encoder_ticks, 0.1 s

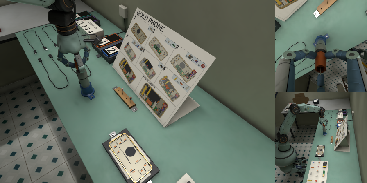R joints 0 24 83 0 62 -167, 529 3 143, 0 0 -100, -98 22 0, 24, tips 0 -21 131, 17 9 131, -17 9 132. Torso joints 192. Base. Camera 123 -350 561, 64 19 -75, 29 -96 1
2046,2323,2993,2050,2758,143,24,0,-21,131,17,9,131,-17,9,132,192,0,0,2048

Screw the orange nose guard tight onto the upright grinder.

2046,2326,2999,2050,2749,143,9,0,-17,129,10,4,127,-8,5,127,192,0,0,2048
